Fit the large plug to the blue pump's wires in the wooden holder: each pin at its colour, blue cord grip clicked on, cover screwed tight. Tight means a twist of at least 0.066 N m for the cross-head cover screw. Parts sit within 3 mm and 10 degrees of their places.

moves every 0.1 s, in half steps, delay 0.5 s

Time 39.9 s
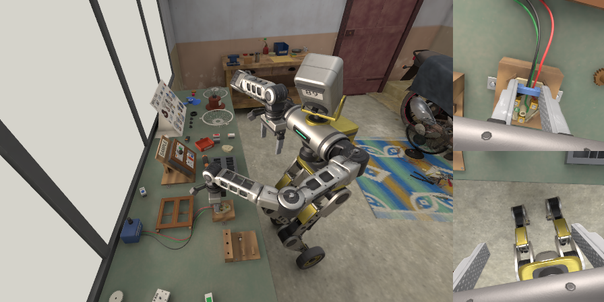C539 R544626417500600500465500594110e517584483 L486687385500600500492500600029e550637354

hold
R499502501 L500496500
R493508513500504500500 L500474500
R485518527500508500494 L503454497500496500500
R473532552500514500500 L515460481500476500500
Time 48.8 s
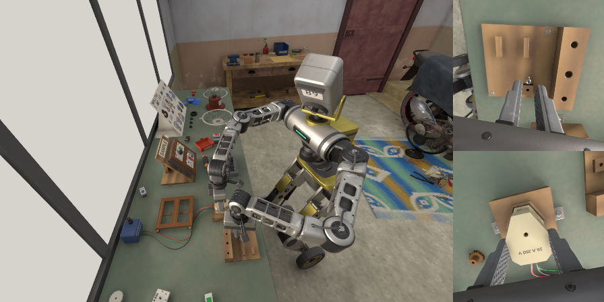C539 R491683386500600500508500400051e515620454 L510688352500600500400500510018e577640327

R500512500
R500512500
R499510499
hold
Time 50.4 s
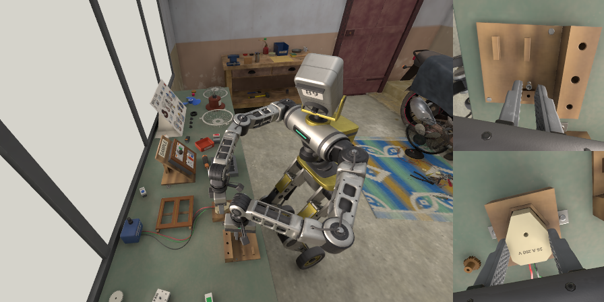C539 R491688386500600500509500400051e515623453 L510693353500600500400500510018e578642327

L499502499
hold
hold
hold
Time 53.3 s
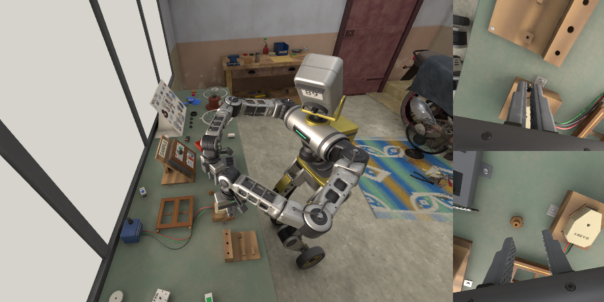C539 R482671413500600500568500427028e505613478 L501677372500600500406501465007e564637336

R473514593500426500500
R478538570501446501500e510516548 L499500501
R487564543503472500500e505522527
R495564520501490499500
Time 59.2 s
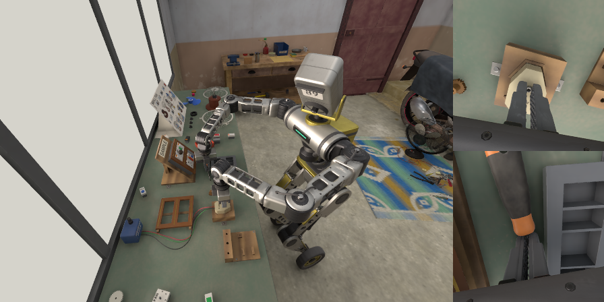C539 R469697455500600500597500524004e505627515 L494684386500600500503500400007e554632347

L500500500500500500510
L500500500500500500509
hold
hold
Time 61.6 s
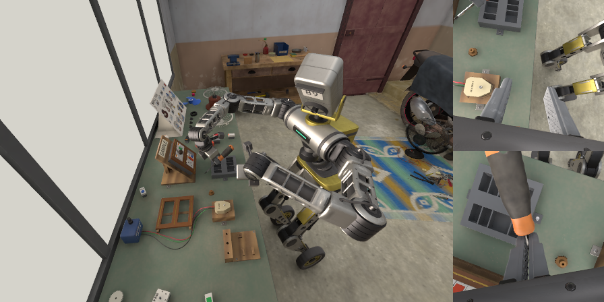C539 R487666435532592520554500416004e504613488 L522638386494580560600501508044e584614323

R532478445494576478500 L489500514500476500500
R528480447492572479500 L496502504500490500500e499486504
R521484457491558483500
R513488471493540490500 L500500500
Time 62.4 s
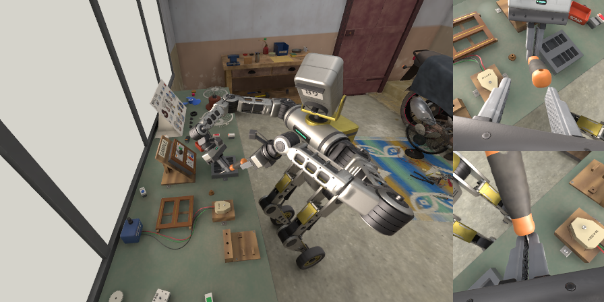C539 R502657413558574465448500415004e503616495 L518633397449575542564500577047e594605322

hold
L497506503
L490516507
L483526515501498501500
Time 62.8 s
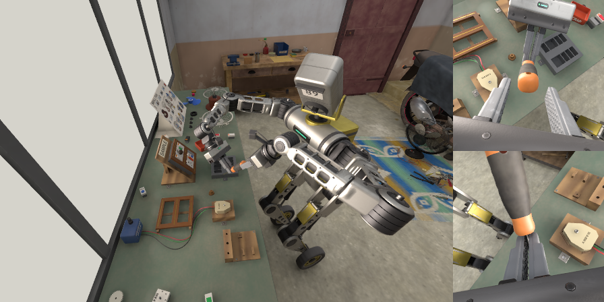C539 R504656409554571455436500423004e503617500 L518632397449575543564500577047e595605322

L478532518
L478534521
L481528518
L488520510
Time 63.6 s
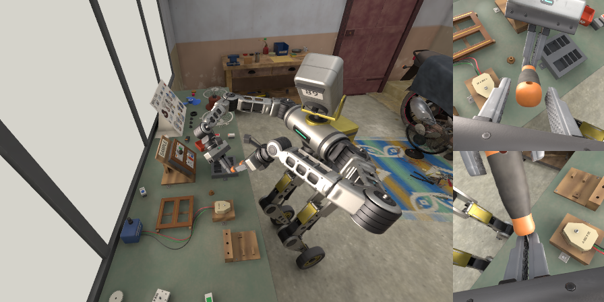C539 R503656410555571455436500423004e503617500 L514639401448574543563500577047e589606323

L500500500500500500460
L500500500500500500460
L500500500500500500460
hold
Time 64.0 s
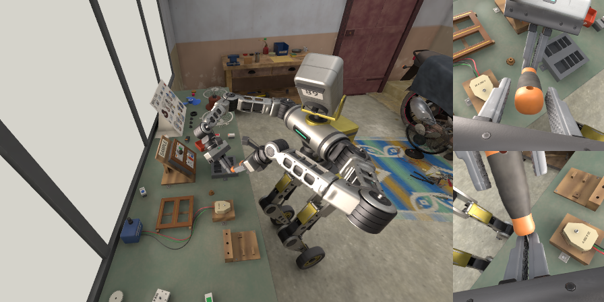C539 R503656410555571455436500423004e503617500 L512642402447574543563500578047e587607324

hold
hold
R500500500500500500519
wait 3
R497496503
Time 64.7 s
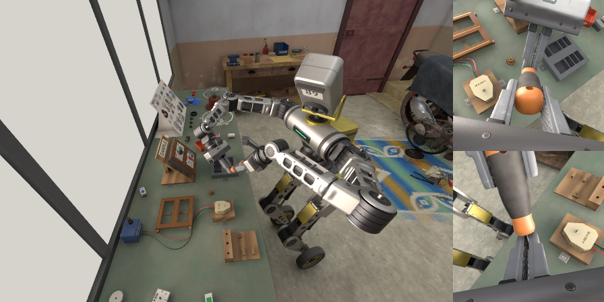C539 R503656410555571455436500423004e503617500 L512642402447574543563500578030e587607324

R489486509
R478472521
R467460538
R459460558e507482528 L499500499499496499500
R460476575e510486542 L494498495496486496500
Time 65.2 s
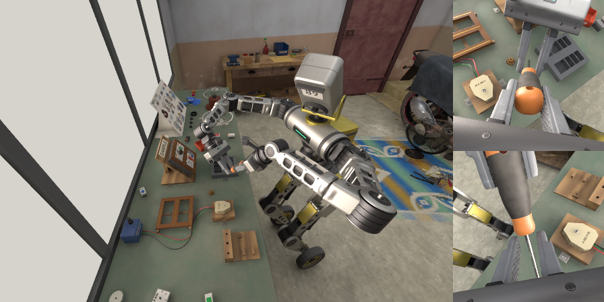C539 R503656410555571455436500423023e503617500 L512642402447574542563500578030e587607324

R464488585 L488498489494468492500
R467494585 L481496482491448486500
R473494570 L477496475491434480500e465440546
R480496547 L476494472494426478500e459440555
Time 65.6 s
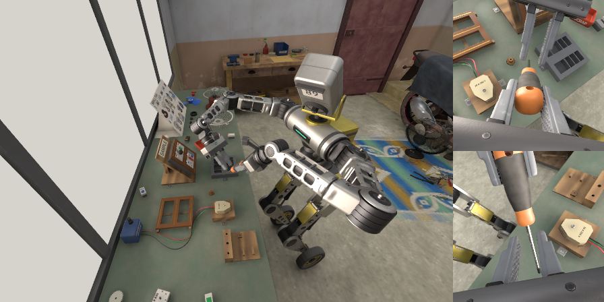C539 R499651414555571455436500423023e503615502 L512642402447574543563500578030e587607324

R489498526 L478494474496422475500e457446561
L479496475499422475500
R500502503 L481494477502422474500
L482494478506422476500
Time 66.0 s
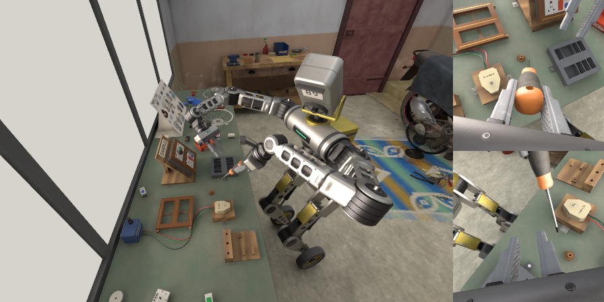C539 R491647431554570455436500423023e506614512 L510641400445579527544500590030e584601328

L482494481509424478500
L483494484514424480500
L484494485515424481500
L483494486518424484500
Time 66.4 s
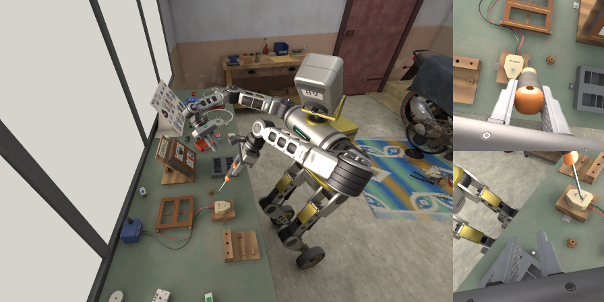C539 R488646438555570455436500423023e506614516 L505640394454589495489500599030e575590340

L481494488521424487500
L480494489522424491500
L483498492522428494500e488506510
L484502496520436497500
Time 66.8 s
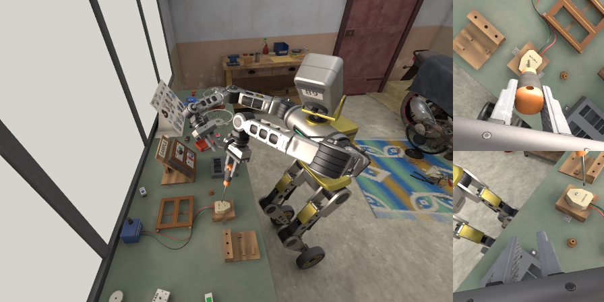C539 R488646438555571455436500423023e506614516 L501639390477596482437500577030e566587351

L487510496514454500500
L490522496508478500500
L494524495
hold
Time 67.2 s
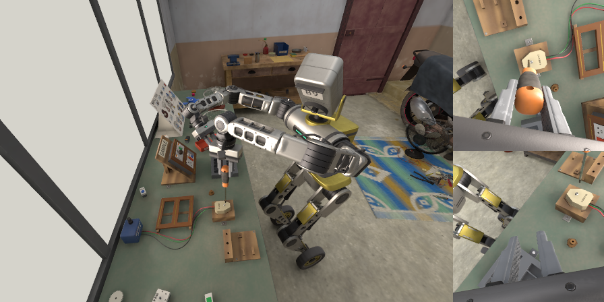C539 R488646438555571455436500423023e506614516 L497638387496599490405500531030e561589356

hold
hold
hold
L500506500
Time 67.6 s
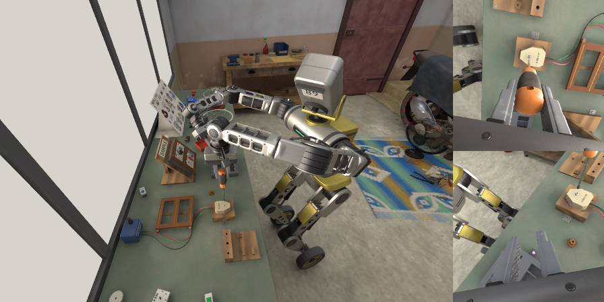C539 R488646438555571455436500423023e506614516 L495639387500600500400500497030e560591356

L501512501499502499500
L501514501
L499512501
L499512501
L499510501
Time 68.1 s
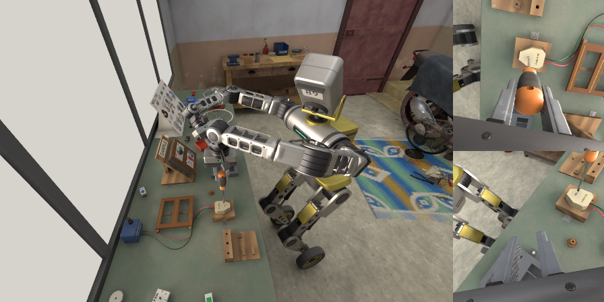C539 R488646438555571455436500423023e506614516 L494642386500600501400500497030e559592355

L499508501
L499506501501508501500
L499506501501546501500
L499506501501586501500
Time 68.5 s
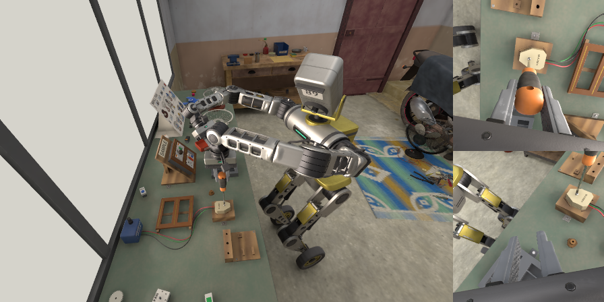C539 R488646438555571455436500423023e506614516 L494644386500600500400500498030e559593355

L499504501503606500500
L499504501503612500500
L499504501503612500500
L500504500503612500500
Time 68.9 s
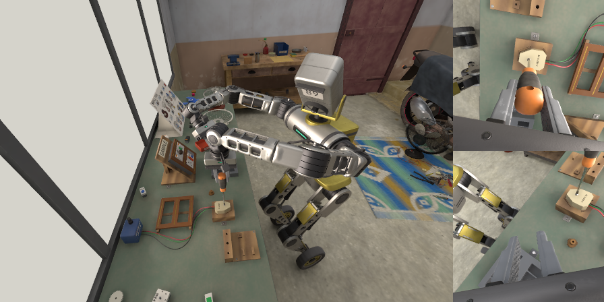C539 R488646438555571455436500423023e506614516 L494645386500600499400500500030e559593355

L500504500503612500500
L500504500501612499500
L500504503501612499500e498510496
L501504501501612499500
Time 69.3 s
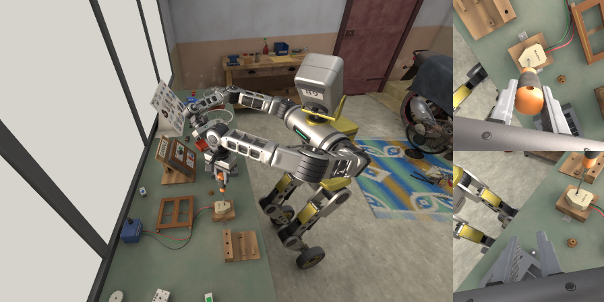C539 R488646438555571455436500423023e506614516 L494645386500600499424501565030e558596354

L501504501501612499500
L500504500501612499500
L500504500501612499500
L500504500501612499500
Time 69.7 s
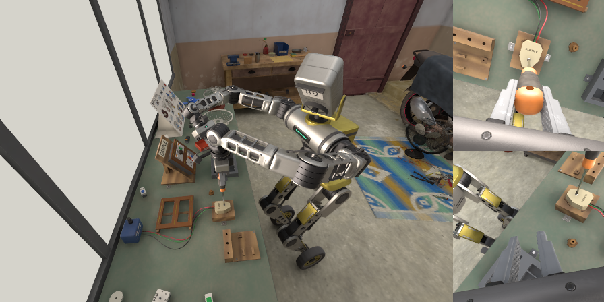C539 R488646438555571455436500423023e506614516 L494645386500600499495501600030e557600352

L500504500501612499500
L500504500500612500500
L500504500500612500500
L501504499500612500500
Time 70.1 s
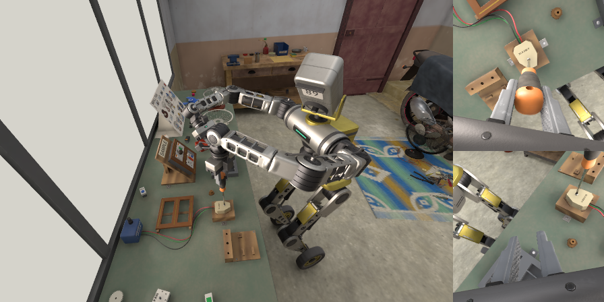C539 R488646438555571455436500423023e506614516 L494645387499600500569501572030e556602352

L500504500500612500500e501502499
L500504500500612500500
L500504500500612500500
L499504499500612500500
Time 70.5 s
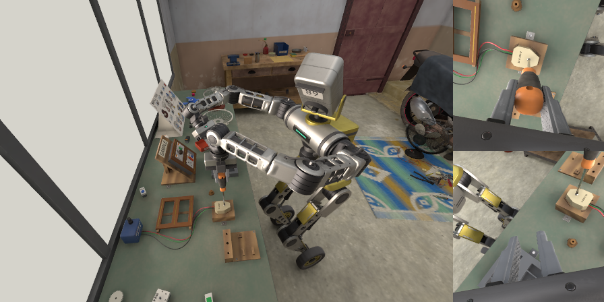C539 R488646438555571455436500423023e506614516 L494645387500600500600500499030e556604351

L499504499500612500500
L500502500500604500500
L500498500499566501500
L500494500500518500500
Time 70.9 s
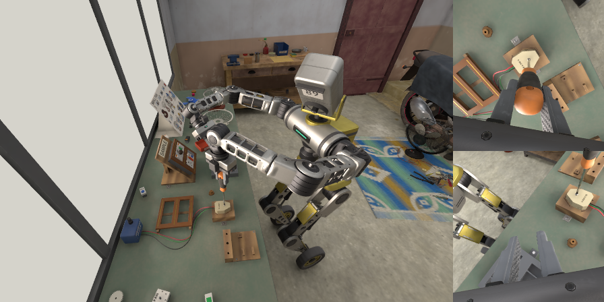C539 R488646438555571455436500423023e506614516 L494645387500600500567500426030e555605351

L499492501500460500500
L499496501500416500500
L499500499500396500500
L500500497500394500500
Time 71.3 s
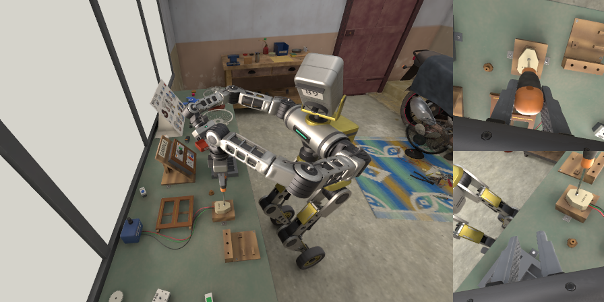C539 R488646438555571455436500423023e506614516 L494645386500600500494500400030e555607351

L500500500500392500500
L501500501500392500500e506486500
L500500500500392500500
L500498500500392500500
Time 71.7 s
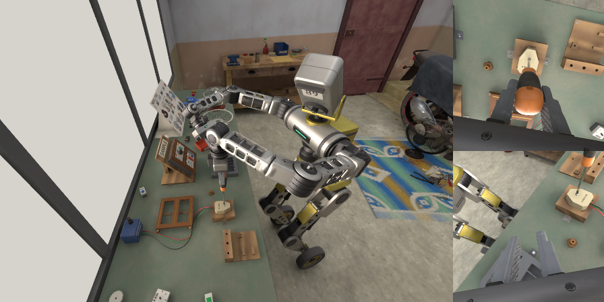C539 R488646438555571455436500423023e506614516 L494644387500600500515500401030e555607352

L500500500500392500500
L500500500500392500500
L500500500500392500500
L500500500500392500500
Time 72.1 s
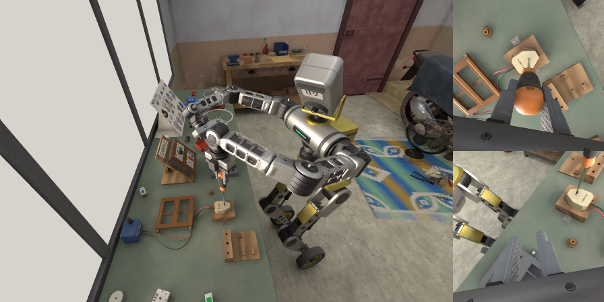C539 R488646438555571455436500423023e506614516 L494644387500600500581500441030e555605352

L500500500500394500500
L500500500500394500500
L500500500500392500500e504482504
L500500500499392501500
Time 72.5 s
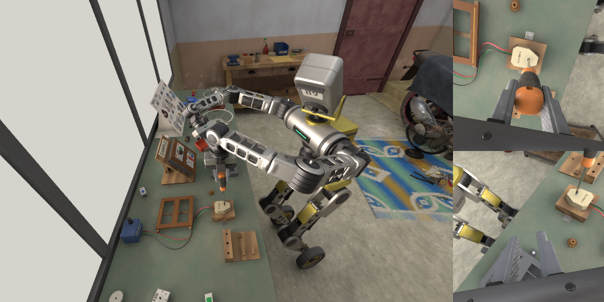C539 R488646438555571455436500423023e506614516 L494644387500600500599500517030e556603352

R500500500 L500500500500392500500
L500500500500392500500
L500500500500392500500
L500498500500392500500
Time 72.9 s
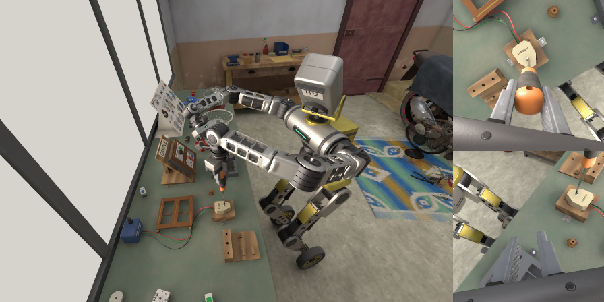C539 R488646438555571455436500423023e506614516 L494644387500600500558500582030e556601352

L500498500500392500500
L500500500500392500500
L500500500500392500500e506482508
L500500500500400500500
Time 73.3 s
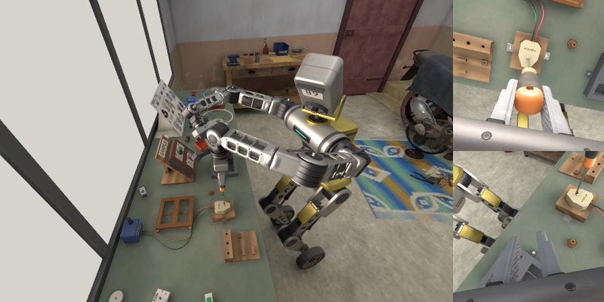C539 R488646438555571455436500423023e506614516 L494644386500600500481500598030e557598353

L500506500500436500500
L500510500
L500510500500496500500
hold
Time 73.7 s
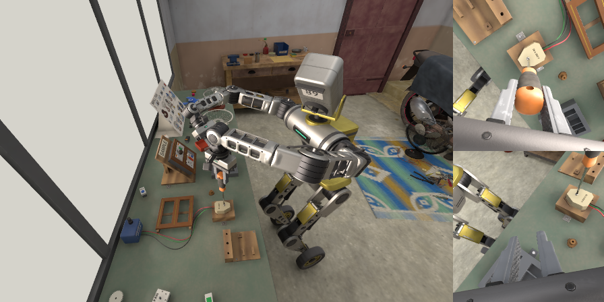C539 R488646438555571455436500423023e506614516 L494644386500600500417500555030e558596354

hold
L500510500501546499500
L500510500501590499500
L500510500501610499500
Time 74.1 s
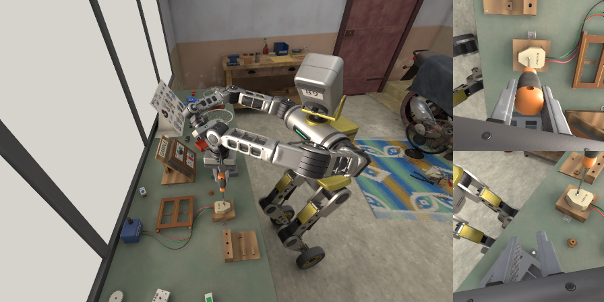C539 R488646438555571455436500423023e506614516 L494644387500600500401500510030e559593355

L500510500500612500500
L500510500501612499500
L500510500501610499500
L500510500501610499500
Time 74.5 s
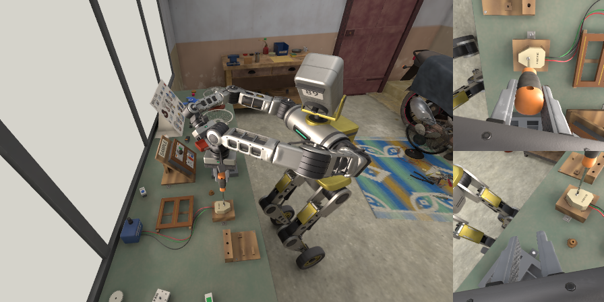C539 R488646438555571455436500423023e506614516 L494644387500600500402500521030e559594355

L500510500500612497500e498512496
L500510500500612497500
L501510499500612497500
L501510499501612499500
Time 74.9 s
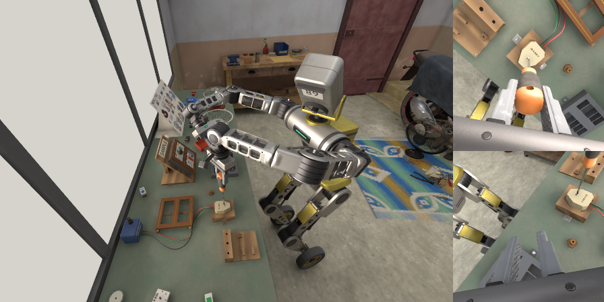C539 R488646438555571455436500423023e506614516 L494644387499600499447500585030e558597353

L501510499501610499500
L500510500499610499500
L500510500499612499500
L499510499500612500500
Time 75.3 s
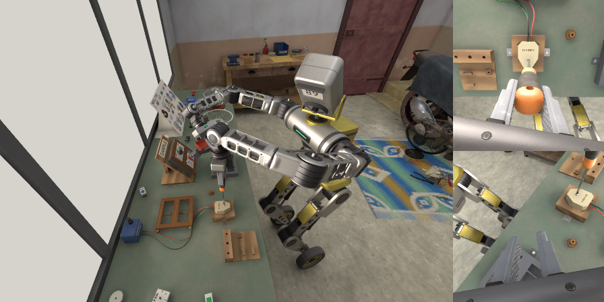C539 R488646438555571455436500423023e506614516 L494644387499600499523501597030e557599353

L500510497501612499500
L499510499500612500500
L499510499500610500500
L497510500500610500500e499508499
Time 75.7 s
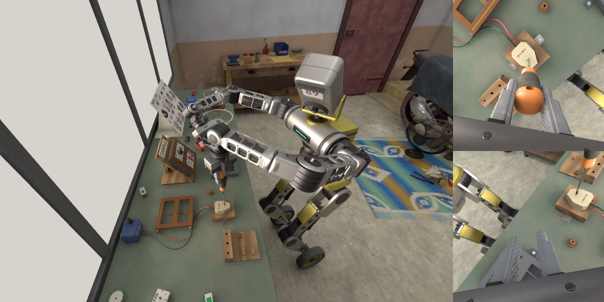C539 R488646438555571455436500423023e506614516 L494644387499600500580500560030e556602352

L497510500500612500500e499506499
L497510500500612500500
L497510500501612501500
L497510500503612500500
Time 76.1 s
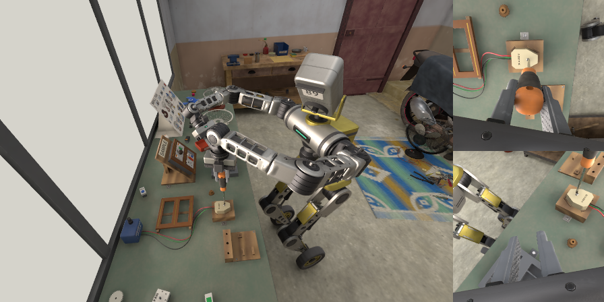C539 R488646438555571455436500423023e506614516 L494644387500600500596500473030e555605351

L497508500503604500500
L499504501501566501500
L499500501501518501500
L500498500501462501500
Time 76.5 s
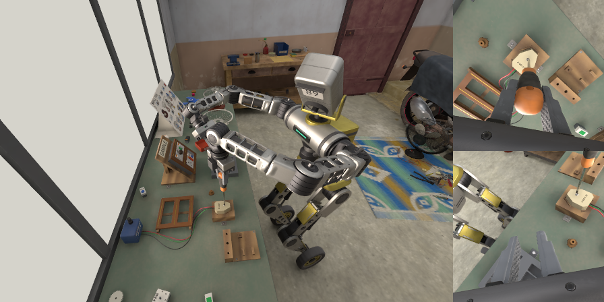C539 R488646438554571455436500423023e506614516 L494645387501600499548499412030e555606352

L500496500501418501500
L500498500501398501500
L500500500500392500500
L500502500501392499500e504488501
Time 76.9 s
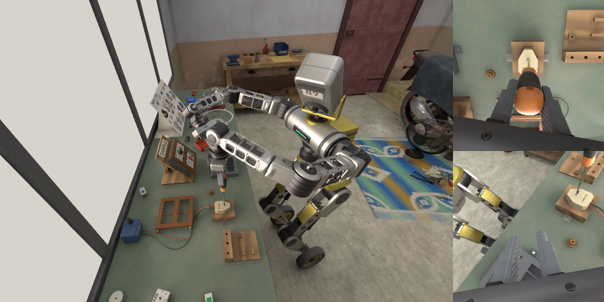C539 R488646438555571455436500423023e506614516 L494645387501600499483499401030e554607352

L500500500500392500500
L499498499500392500500
L500500500500392500500
L500502500500392500500
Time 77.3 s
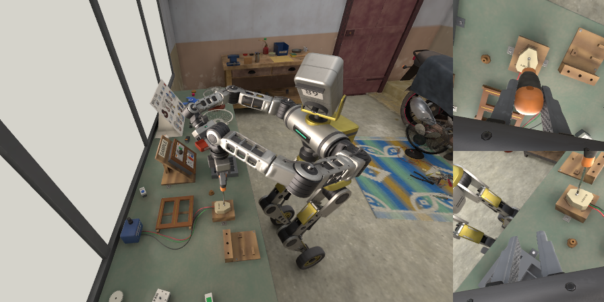C539 R488646438555571455436500423023e506614516 L494644387500600500522500402030e555607351

L500500500500392500500
L500498500500392500500
L500500500500392500500
L500500500500392500500
